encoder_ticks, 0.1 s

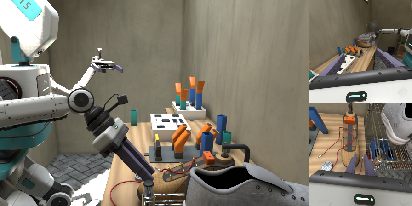R joints 122 90 -117 102 -110 58 33, 532 -552 112, 64 -17 -75, -26 -97 0, 26. L joints 34 50 18 101 -58 90 -31, 439 274 323, 32 -94 -15, -94 -33 7, 128. Torso joints 214. Base. Camera 445 -1091 431, 18 96 -22, 98 -18 1
3437,3072,713,3210,796,2709,2419,26,2429,2616,2257,3195,1387,3067,1699,128,214,0,0,2048

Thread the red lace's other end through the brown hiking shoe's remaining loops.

3405,3103,700,3226,758,2680,2447,26,2429,2616,2258,3196,1387,3066,1699,128,214,0,0,2048
